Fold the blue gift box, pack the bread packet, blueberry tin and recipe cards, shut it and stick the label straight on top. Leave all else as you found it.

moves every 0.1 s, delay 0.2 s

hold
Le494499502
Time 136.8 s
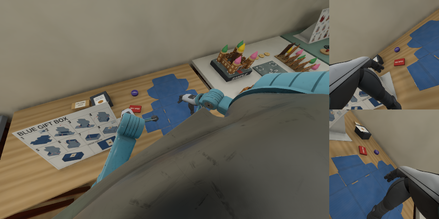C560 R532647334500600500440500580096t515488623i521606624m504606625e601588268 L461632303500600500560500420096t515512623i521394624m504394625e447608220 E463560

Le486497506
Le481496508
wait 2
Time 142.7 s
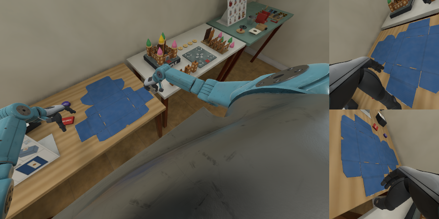C560 R478657377512598516404507527040t515520624i521574625m504574625e548593319 L368642312502599484511484402096t515512623i521394624m504394625e398579233 E463560

Re503508501 L500500500e497508497
Re504509502 Le496510497
Re505511502 L500500500e495512496
Re505510503 Le495510496
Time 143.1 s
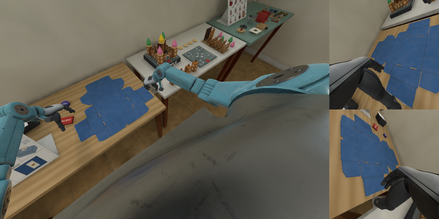C560 R479654377512598516404507527040t515520624i521574625m504574625e549593319 L369639312502599484511484402096t515512623i521394624m504394625e397579231 E463560

Re505511503 L500499500e495512496
R500499500e505513503 Le495513496
Re505514504 Le494514497
Re505515504 Le494515497
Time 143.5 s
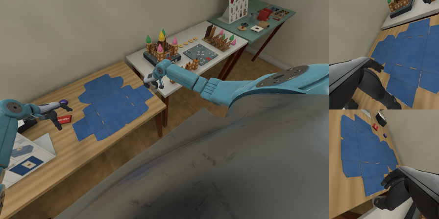C560 R479648377512598517404507527040t515520624i521574625m504574625e552592319 L369633312501599484511484402096t515512623i521394624m504394625e396578229 E463560

Re505516505 Le493516497
Re504516506 Le493517498
Re504517506 Le493517498
Re504517506 L500499500e493517499
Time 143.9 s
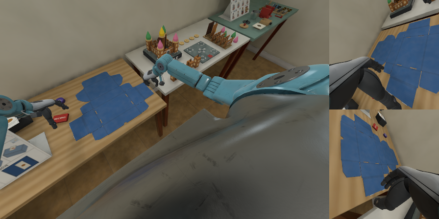C560 R480640376512598516404507527040t515520624i521574625m504574625e555590320 L370625311501599484511484402096t515512623i521394624m504394625e394577227 E463560

Re503517507 Le493517499
Re503517507 Le493517500
Re502517507 Le493517501
Re502517507 Le493516501
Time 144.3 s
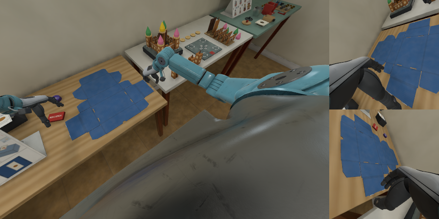C560 R481631374511598517404507527040t515520624i521574625m504574625e557588321 L371616309501599484511484402096t515512623i521394624m504394625e392575225 E463560

Re501516507 Le493516501
Re501516508 Le493515502
Re501516508 Le493515502
Re500516508 Le493515503
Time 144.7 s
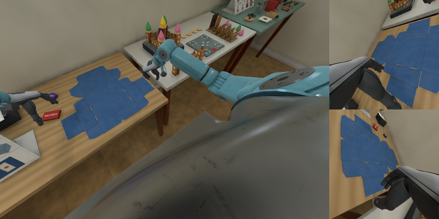C560 R482622372511598517404507527040t515520624i521574625m504574625e560586323 L372607307501599484511484402096t515512623i521394624m504394625e390573224 E463560

Re499516508 Le493515503
Re499516508 Le493515504
Re499516509 Le493515504
Re499516509 Le493515505
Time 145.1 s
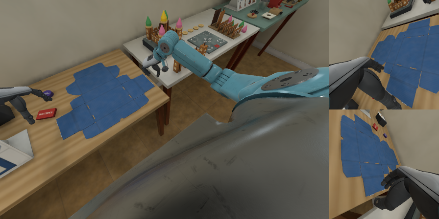C560 R484613370511598517404507527040t515520624i521574625m504574625e561584324 L374598305501599484511484402096t515512623i521394624m504394625e389570223 E463560

Re498516509 Le493515505
Re498515509 L500500500e493515505
Re497515510 Le493514505
R500501500e497515510 L500501500e493514506
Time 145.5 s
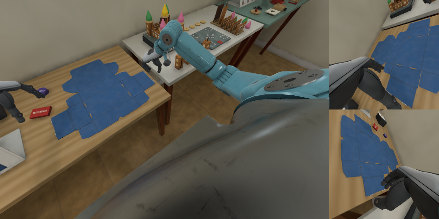C560 R486603368511598517404507527040t515520624i521574625m504574625e562581325 L376588302501599484511484402096t515512623i521394624m504394625e388567223 E463560

Re497513509 Le494512506
Re497511507 Le495510505
Re497509506 Le496508504
Re498508505 Le497507503
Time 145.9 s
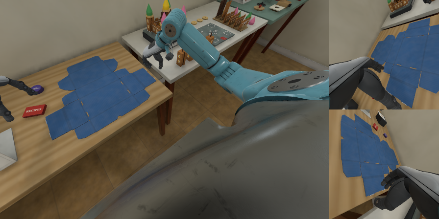C560 R488596365511598517404507527040t515520624i521574625m504574625e563579326 L378580300501599484511484402096t515512623i521394624m504394625e387564222 E463560

Re498506504 Le497506503
R500501500 L500501500
Re499504503 Le499504502
L500501500
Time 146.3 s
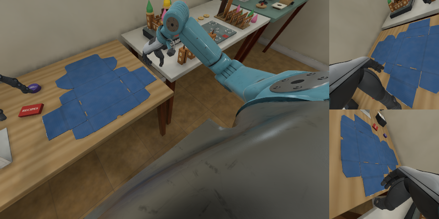C560 R489592364512598516404507527040t515520624i521574625m504574625e563578326 L379577299502599484511484402096t515512623i521394624m504394625e387563222 E463560

hold
hold
hold
hold
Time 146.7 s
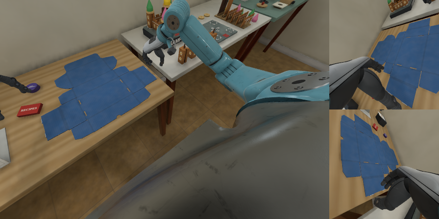C560 R489591363511598516404507527040t515520624i521574625m504574625e563577327 L379576298501599484511484402096t515512623i521394624m504394625e387563222 E463560

hold
hold
E504499
E524495
E555487
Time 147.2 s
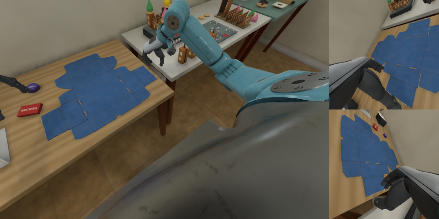C560 R489591363512598516404507527040t515520624i521574625m504574625e563577327 L379576298502599484511484402096t515512623i521394624m504394625e387563222 E463560

E587480
E608475
E611475
E593478
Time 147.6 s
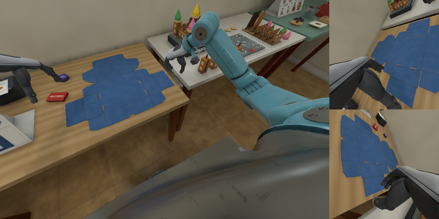C556 R530593359516598512417507555040t515520624i521574625m504574625e589579302 L405578331497599485481484403096t515512623i521394624m504394625e390564256 E481556

E561486
hold
hold
hold
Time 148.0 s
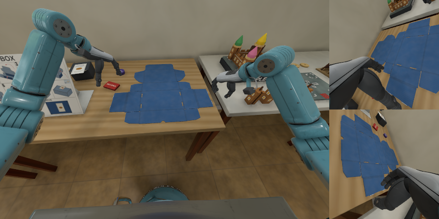C552 R569594342519598506439507579040t515520624i521574625m504574625e608580268 L442579354492599486451484414096t515512623i521394624m504394625e404566288 E499552

hold
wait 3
Lt514491502i501494498m500497500
Lt545464498i502482491m500486497
Lt560434481i504473484m500477494
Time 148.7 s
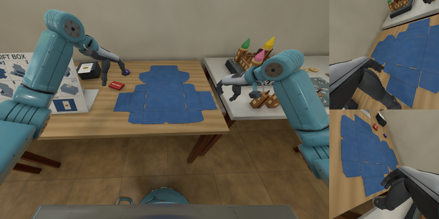C551 R571594341519598506440507580040t515520624i521574625m504574625e608581266 L444579355492599487450484415096t518511624i521393624m504393625e405566290 E500552

Lt543413461i504469477m500465485
Lt503416453i503479483m500470483
Lt480443466m500478484
Li501496495m500489489
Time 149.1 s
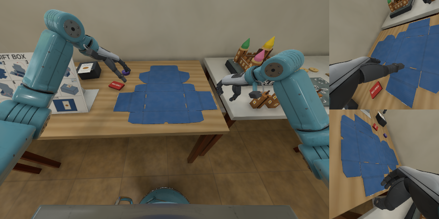C551 R571594341519598506440507580040t515520624i521574625m504574625e608581266 L444579355492599487450484415050t579425591i525362604m504358613e405566290 E500552

Lt488490495i501497496
R500500501500499500500 Lt494497499
R498502506501497499500 L499505501
R496504513501495498500 L497512503500501500500t499499499
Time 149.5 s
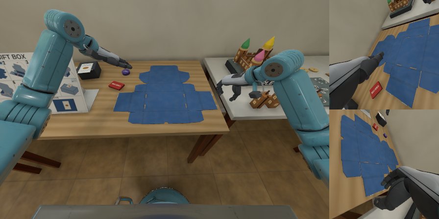C551 R571594341519598506439507579040t515520624i521574625m504574625e608580267 L444579355492599487450484415030t557397575i527357598m504347602e405566290 E500552

R493507524502491496500 L493522505
R490509534503486495500 L491530506500502500500
R487511542504482493500 L489537508499502501500
R486512547505481493500 L488541509499502501500
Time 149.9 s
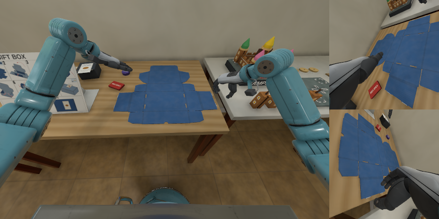C551 R568597350523597511430508571040t515520624i521574625m504574625e604579272 L442587357492599487448484416029t556396574i527357597m504347602e404569288 E500552

R486512549505480493500 L488540509500502500500
R486513549505480492500 L489536507500503500500
R487512546505481493500 L492527506
R488511542505483494500 L495519504
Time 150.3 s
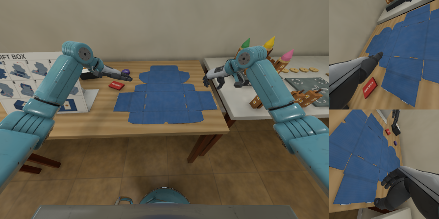C551 R563602371528593524414513550040t515520624i521574625m504574625e592573285 L437603360490599486446483418029t556396574i527357597m504347602e404574285 E500552

R491508532504487495500 L498510502
R494505521503491496500
R498502510
R499501503
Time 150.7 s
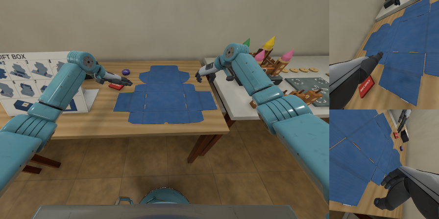C551 R560605384529590533407517534040t515520624i521574625m504574625e582567293 L435609361490598486445483418029t556396574i527357597m504347602e404575284 E500552

hold
hold
hold
R501506502 L499506501
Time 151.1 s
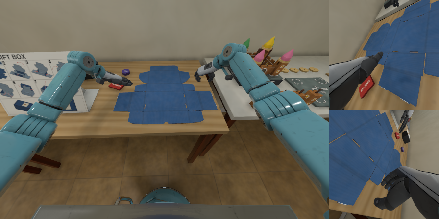C551 R559605385529589535407518532040t515519624i521574625m504574625e579565295 L435608361490599486445483418029t556396574i527357597m504347602e404575284 E500552

R501514503 L499514502
R500524504 L499524504
R501531505 L498531505
R501533505 L498533505
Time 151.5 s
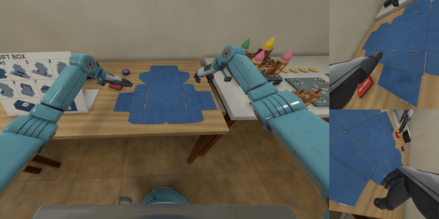C551 R559611386529589535407518532040t515520624i521574625m504574625e577565295 L435614362490599486445483418029t556396574i527357597m504347602e405577284 E500552

R500529503 L499529503
R500521497 L502521497
R501514490 L504514489
R505511479 L506508479m501501502
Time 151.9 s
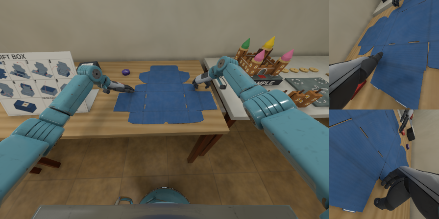C551 R559622388529589535407517532039t515519624i521573625m504574625e572566296 L435625363490599486445483418030t556396574i527357597m504347601e407580283 E500552

R508510470499499499500 L507506471m502501502
R509510464i502502501 L508504466m502501502
R509510462i502502501 L509503464m503503504
R509510462 L510503463m503504505
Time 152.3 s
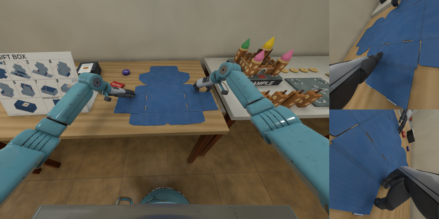C551 R561622379528589537407516532039t515519624i519573625m504574625e584578287 L438627353491599488445485418032t556396574i526356596m503343597e402586275 E500552

R509510462i503503501 L510503464i501502502m503505506
R509510461 L509503464m503506507
R509510461 L509503463m503506507
R509510462 L510503463m504506507
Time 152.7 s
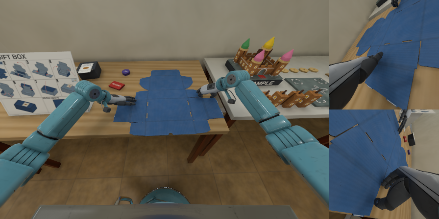C551 R564622365528588538407515532040t515519624i519574625m504574625e596584275 L441627339491599488446485417031t556396574i526356596m503344598e396589265 E500552

R508510462i504503501 L510503463m504506507
R508510463 L509503464m504506508
R506510465 L508503466i501501501m504507508
R505510469i505503501 L506503471i501501501m505508509
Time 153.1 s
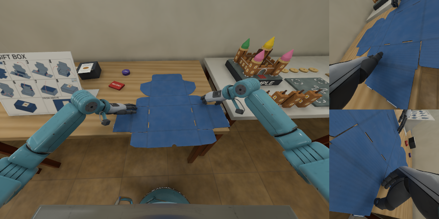C551 R567622351528588538407515532040t515519624i519573625m504574625e605587264 L445627325491599489446486417031t556396574i527357597m503344599e391591256 E500552

R503509474i505504502 L504502476m505506507
R503504481i505504502 L501498484m505507507
R502499488i505505501 L499493491i500499500m505507507
R502495496i504505501 L499490498i499499499m505506506
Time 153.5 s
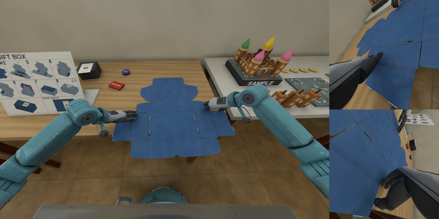C551 R568622342528589537407516532039t515519624i521573626m504574625e610587257 L446626316491599488446485417029t556396574i527358598m504346602e388590251 E500552

R501493500498499499500 L498490502498500501500m503504504
R501493501i500501500 L499493503i500499498m500499500
Ri497498499 L499497501i500499498m497496496
Ri496497499 Lm496495495
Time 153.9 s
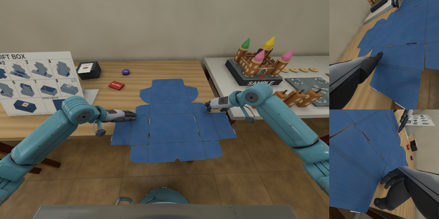C551 R569619341528589535406517531042t515519624i525578627m504574625e611585257 L445622315490599486446483418026t556396574i526359600m509352608e388589253 E500552

Li500498497m497497496
hold
R498499497499499501500t500504500i500494499m500495500 L502499499500499498500
R496497491498498504500 L505496498500497495500
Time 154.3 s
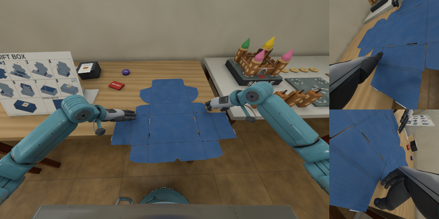C551 R569619341528589535407518531040t515519624i521575626m504574625e611585258 L445622315490599486446483418028t556396574i526359600m505347603e388589253 E500552

R492493480496497508500t500504500i500494500m500495500 L510491497500494490500
R487490469493495513500t500504500i500496500m500495500 L516486495500491484500
R482486460491493517500 L521482493500488479500
R480485455489491520500t500503500i500498500 L524480491500486476500
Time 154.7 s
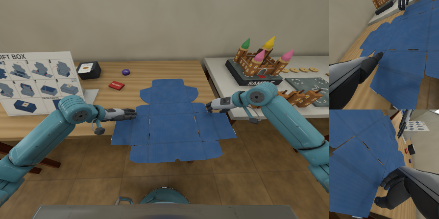C551 R565616333517593531404509526030t515524624i521568625m504569625e613584254 L450619314505599486451490414028t556396574i526359600m505347602e388590250 E500552

R478484452489491521500i500498500 L525479491499485475500
R478484450489491522500t501511498i500492499m500497499 L525479491499485474500
R478486451489491522500t500501500i500499500m500499500 L522480494498486474500
R479490452491492523500i500502500m500501500 L516482498495487475500
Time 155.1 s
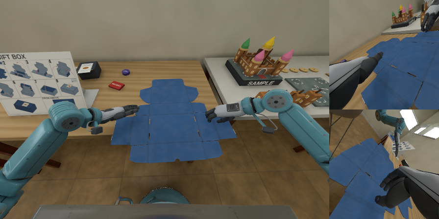C551 R555610313486597518402483514023t516528624i521565625m504566625e618583244 L461609311542590490469504405028t556396574i526359600m505347602e390596241 E500552

R481498454494494524500t499496501 L509486505491489475500
R483506456497498525500 L503489512488491475500
R485513459500501526500 L498491516485492476500
R486518460502503527500 L494491518484494476500
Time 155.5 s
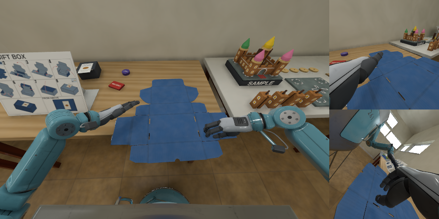C551 R545608293453588507413452509024t515527624i521566625m504566625e618587227 L467602312573568490486500401028t556396574i526359600m505347602e395601235 E500552

R486522462503503527500 L493492519483494476500
R485523463503504526500 L494492519483494476500
R484524469504506525500 L495492519483494476500
R483526478505507525500 L495493518483494476500
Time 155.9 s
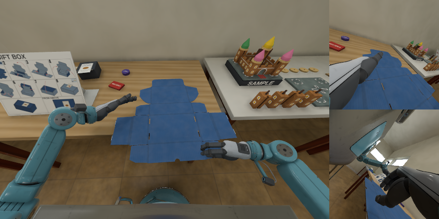C551 R538615277424563514438422510024t515527624i521567625m504567625e603596203 L466597320592536485492480402028t556396574i526359600m505347602e399603238 E500552

R482526488506508523500 L493495518482494477500
R481525496506509521500 L491497518481494479500
R483521500504509516500 L488498518479494480500
R487515501503507511500 L485500517478494482500
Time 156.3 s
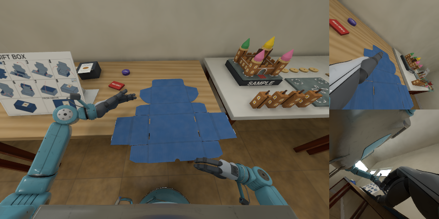C551 R530624272410532528469405509024t515527624i521567625m504567625e583604196 L463593327599500488489458410028t556396574i526359600m505347602e404605241 E500552

R493509501502504506500 L484502517476494483500
L483504517475494484500
L482503518475495484500
R500500500 L482503517476495485500
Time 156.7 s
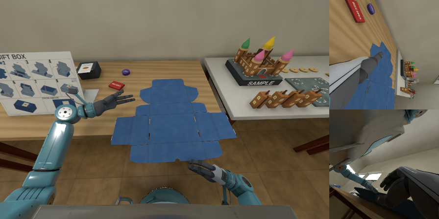C551 R527628272409521535481402507024t515527624i521567625m504567625e576607197 L457593334597476499483436425028t556396574i526359600m505347602e405605244 E500552

L483503517475495485500
L483503517475494484500
L483502516476495485500
L485502514478495486500
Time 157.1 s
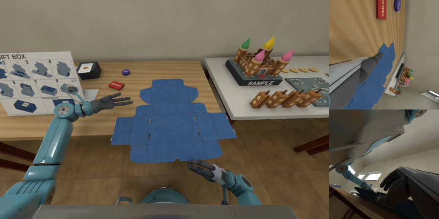C551 R527628272409521535480402507024t515527624i521567625m504567625e576607197 L450593342589458518471418450028t556396574i526359600m505347602e404604247 E500552

L488501512482496489500
L491500509488497492500
L495500505493498495500
hold
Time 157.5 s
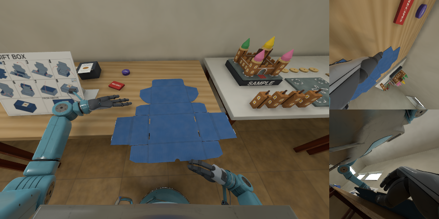C551 R527628272409521535480402507024t515527624i521567625m504567625e576607197 L443594349578450537458413473028t556396574i526359600m505347602e403602250 E500552

hold
hold
R498499503
R496499507
R493498512
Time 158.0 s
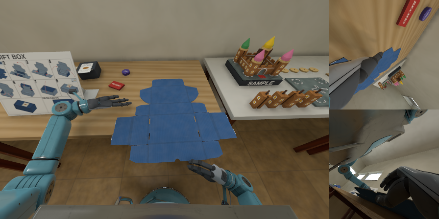C551 R527628273409521535480402507024t515527624i521567625m504567625e576607197 L443594350576449540455414476028t556396574i526359600m505347602e403602251 E500552

R491497514
R492497513
R495498509
R498499505
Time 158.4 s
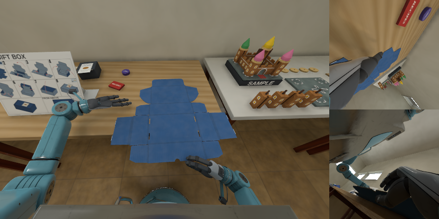C551 R524627277409521535480402507024t515527624i521567625m504567625e574609201 L443594349576449540456414476028t556396574i526359600m505347602e403602251 E500552

hold
hold
Rt500503500i500498500m500498500
Rt500506500i500496500m500495500
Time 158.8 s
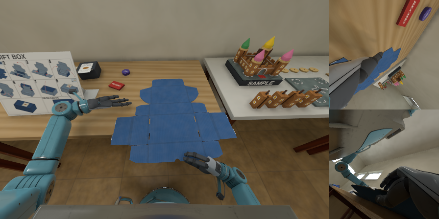C551 R523627279409521535480402507024t515527624i521567625m504567625e574610202 L443594349576449540456414476028t556396574i526359600m505347602e403602251 E500552

hold
Rt500505500i500496500m500495500
Rt500504500i500496500m500495500
Rt500504500i500496500m500495500
Rt500504500i500496500m500495500
